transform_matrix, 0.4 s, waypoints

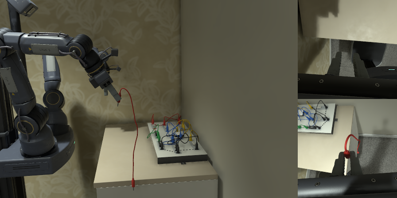R 429 -366 1174, 50 22 -84, 19 -97 -15, 11. L 342 322 1068, 1 0 -100, 0 -100 0, 25. Base. Camera 461 -1405 1371, 8 98 -20, 100 -9 -3
right matrix: 0.846 0.187 0.499 0.429 0.084 -0.971 0.222 -0.366 0.526 -0.146 -0.838 1.174; gripper: 0.011
left matrix: 1.000 -0.003 0.012 0.342 -0.003 -1.000 0.000 0.322 0.012 0.000 -1.000 1.068; gripper: 0.025
base: 0.000 0.000 0.000

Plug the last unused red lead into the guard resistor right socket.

right matrix: 0.780 0.283 0.558 0.423 0.187 -0.956 0.224 -0.369 0.597 -0.071 -0.799 1.198; gripper: 0.000
left matrix: 1.000 -0.003 0.012 0.342 -0.003 -1.000 -0.001 0.321 0.012 0.001 -1.000 1.068
